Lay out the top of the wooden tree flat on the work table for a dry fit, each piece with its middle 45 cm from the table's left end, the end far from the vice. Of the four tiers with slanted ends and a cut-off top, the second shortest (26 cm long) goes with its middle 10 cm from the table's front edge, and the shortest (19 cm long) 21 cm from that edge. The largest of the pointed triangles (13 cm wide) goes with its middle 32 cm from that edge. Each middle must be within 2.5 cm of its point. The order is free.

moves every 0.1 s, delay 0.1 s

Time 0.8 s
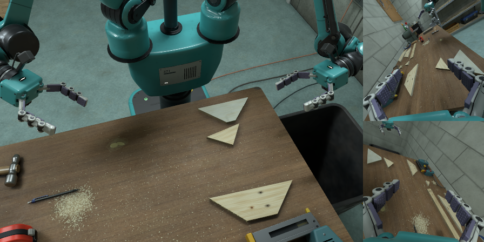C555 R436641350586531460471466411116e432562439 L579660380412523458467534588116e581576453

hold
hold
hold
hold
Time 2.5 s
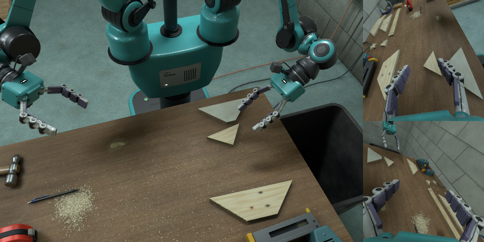C555 R436641350586531460471466411116e433562439 L550676374434567466460507592075e556565457

L476526496510496492500
L483524497506498495500
L492516499503499497500
L497508501
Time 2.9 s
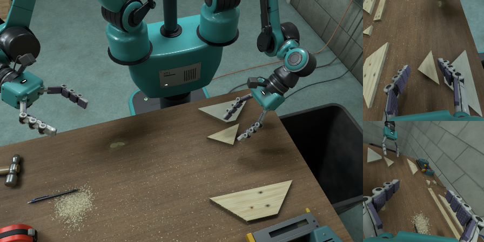C555 R436641350586531460471466411116e433562439 L542685372442576472457500590075e553566452

hold
hold
L501499501
hold
hold
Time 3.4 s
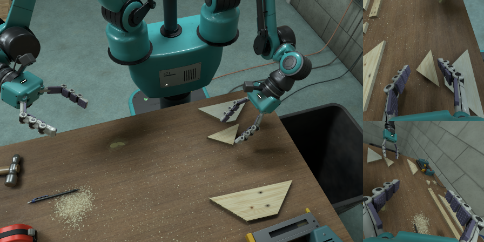C555 R436641350586531460471466411116e433562439 L541687372442577472457500590075e553566452

hold
hold
hold
L501497502
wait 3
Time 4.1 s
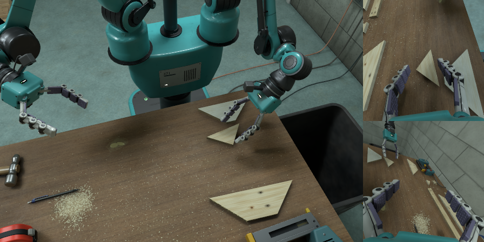C555 R436641350586531460471466411116e433562439 L542686373442577472457500590075e553566452

hold
L498506500
L496512500
L496517499
L497517500
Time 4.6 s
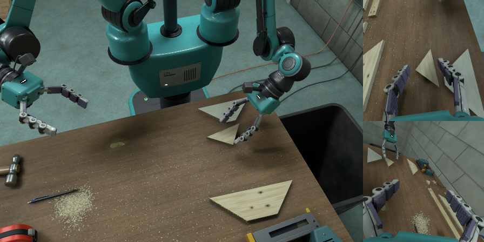C555 R436641350586531460471466411116e433562439 L541689372442577472457500590075e554568449

L499514500
L500510501
L501506501
hold
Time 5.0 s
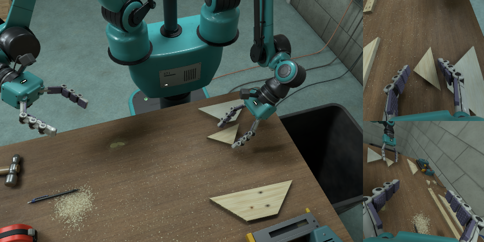C555 R436641350586531460471466411116e433562439 L540695372442577472457500590075e556571445

L501500501
hold
L500499501500500500475
hold
hold
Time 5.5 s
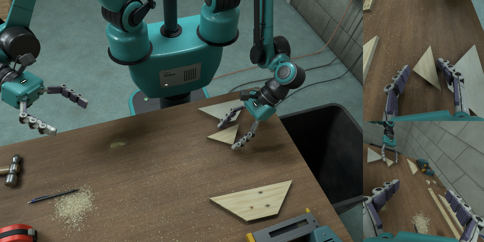C555 R436641350586531460471466411116e433562439 L540695372442577472457500590075e556571444

hold
hold
hold
L501494501
